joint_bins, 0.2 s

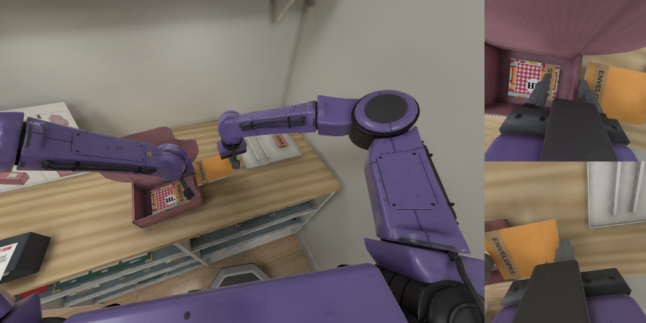R joints 112 17 61 91 -56 -75 76, 536 -26 930, 17 2 -99, 22 -97 2, 0. L joints 140 22 32 123 -82 -52 117, 492 161 933, 43 11 -90, 23 -97 -1, 58. Torso joints 739. Base. Head -8 52. Camera 125 -10 1448, 61 -8 -79, -14 -99 0

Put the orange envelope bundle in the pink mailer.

126 103 132 115 133 127 139 1 144 155 104 145 113 131 117 162 128 128 128 128 128 128
